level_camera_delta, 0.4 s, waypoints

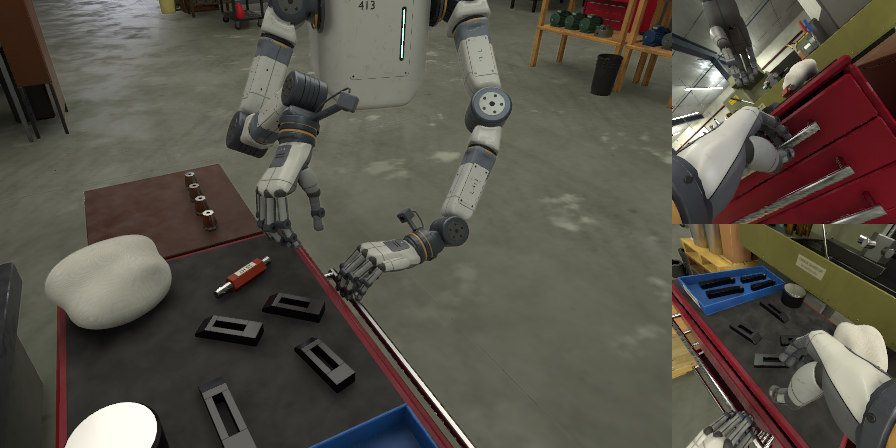R -55 410 619, 28 94 -21, -63 1 -78, 42, tips 15 18 124, 21 75 125, 4 75 125, -13 76 122, -27 78 109. L 16 582 678, -60 74 -31, 67 67 32, 9, tips 17 -40 124, 24 -63 125, 4 -64 125, -11 -64 121, -27 -60 109. Camera 626, -1 54 84, 100 2 0

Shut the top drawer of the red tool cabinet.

R499502499500500500499t500500500i500500500r500500500l500500500 L497501500500500500497t500502500i500499500m500499500r500499500l500499500
